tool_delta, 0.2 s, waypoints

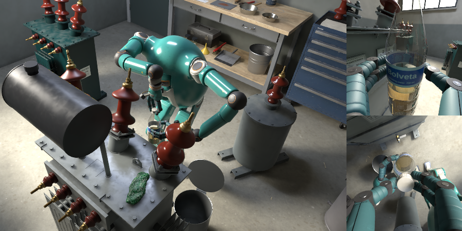R -38 984 1182, 0 100 0, -56 0 83, 24, tips 0 -20 146, 12 20 147, -12 22 147. L -33 1109 1181, -98 0 19, 19 0 98, 58, tips 0 40 145, 12 -36 146, -12 -36 146. Camera 1996, 4 65 76, 100 -6 0

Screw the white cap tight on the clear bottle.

R500500500500500500485t500510496i500491497m500493498 L501500500500500500485t500477495i500518496m500518496
